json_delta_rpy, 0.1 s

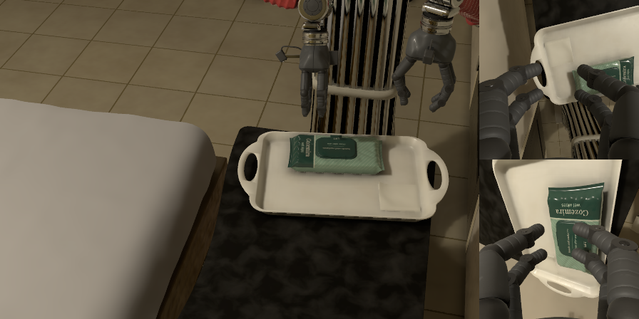R 502 -50 138, 45 10 -89, -89 -6 -45, 33, tips 18 -25 146, 18 24 147, -18 24 147, -18 -24 147. L 598 181 269, 17 -5 -98, -9 -100 3, 42, tips 18 29 146, 18 -29 147, -18 -29 147, -18 29 147. Camera 1809 151 1114, -73 -22 -65, -25 97 -4

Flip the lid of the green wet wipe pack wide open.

{"right": {"position": {"x": -4.0, "y": 9.3, "z": -9.8}, "rotation": {"roll": -0.5, "pitch": -0.8, "yaw": 3.0}}}
